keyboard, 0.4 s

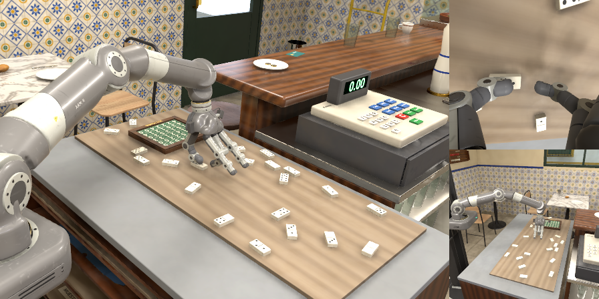R -6 706 1335, 14 98 -10, 78 -17 -60, 32, tips 0 -29 158, 30 124 157, 0 26 160, -30 124 157. Base. Camera 738, 3 44 90, 100 -7 0

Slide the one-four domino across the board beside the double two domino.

> r1 w1 z2
